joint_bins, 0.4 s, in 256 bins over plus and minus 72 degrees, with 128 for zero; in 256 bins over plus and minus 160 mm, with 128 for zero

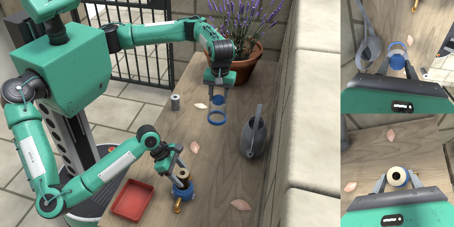R joints 53 26 -53 105 -143 89 40, 666 -92 114, 53 14 -84, 27 -96 1, 62. L joints 96 33 -80 83 92 -104 153, 664 189 279, 0 1 -100, -98 -21 -1, 44. Torso joints 545. Camera 1003 -616 974, -43 61 -66, 84 54 -5

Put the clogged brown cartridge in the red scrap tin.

127 127 127 123 126 123 127 144 128 128 128 128 128 128 128 80 128
